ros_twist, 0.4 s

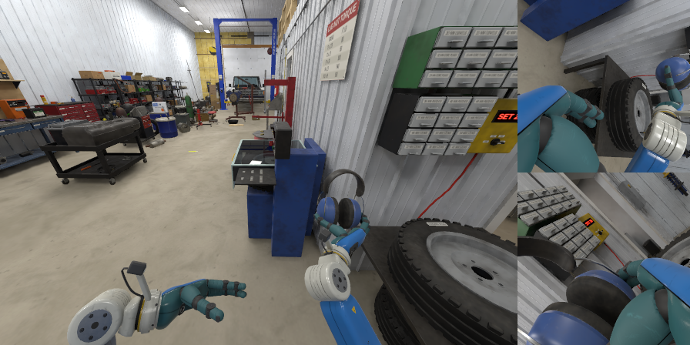R 569 -251 1177, 100 0 0, 0 -100 0, 96, tips 15 -22 117, 21 114 116, 4 113 120. L 343 57 1150, -23 -97 12, -72 25 64, 96, tips 15 12 123, 21 -106 124, 4 -106 125. Base. Head 0 27. Camera 147 0 1545, 89 0 -46, 0 -100 0

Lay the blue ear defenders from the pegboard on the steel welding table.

right_twist: {linear: {x: 0.000, y: 0.000, z: 0.000}, angular: {x: 0.00, y: 0.00, z: 0.00}}
right_gripper: {position: 0.096}
right_thumb: {thumb_x: 0.000, thumb_y: 0.000, thumb_z: 0.000}
right_index: {index_x: 0.000, index_y: 0.000, index_z: 0.000}
right_middle: {middle_x: 0.000, middle_y: 0.000, middle_z: 0.000}
left_twist: {linear: {x: 0.000, y: 0.000, z: 0.000}, angular: {x: 0.00, y: 0.00, z: 0.00}}
left_gripper: {position: 0.096}
left_thumb: {thumb_x: 0.000, thumb_y: 0.000, thumb_z: 0.000}
left_index: {index_x: 0.000, index_y: 0.000, index_z: 0.000}
left_middle: {middle_x: 0.000, middle_y: 0.000, middle_z: 0.000}
cmd_vel: {linear: {x: 0.016, y: 0.000}, angular: {z: -0.001}}
head: {pan: 0.00, tilt: 0.00}
